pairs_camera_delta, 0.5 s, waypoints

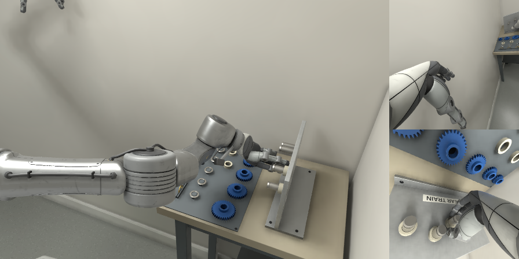R 261 104 956, 91 24 -33, 23 36 90, 28, tips 15 28 134, 26 74 136, 7 72 136, -11 47 60. L -525 -423 1121, 0 81 58, -87 29 -40, 104, tips 9 10 133, 25 -112 135, 6 -113 135, -11 -113 131. Base. Camera 758, 0 -81 -58

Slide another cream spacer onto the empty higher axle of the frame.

R: position x=-106 y=-26 z=+61 rotation rx=+20.7 ry=-5.7 rz=+24.1 grip=+10 thumb thumb_x=-1 thumb_y=-5 thumb_z=+0 index index_x=+0 index_y=+4 index_z=-1 middle middle_x=+0 middle_y=+6 middle_z=+0 ring ring_x=+0 ring_y=-3 ring_z=+11 | L: position x=+0 y=+0 z=+0 rotation rx=+0.1 ry=+0.0 rz=+0.0 thumb thumb_x=+0 thumb_y=+0 thumb_z=+0 | base forward=+0 left=+0 turn_left=+0.0
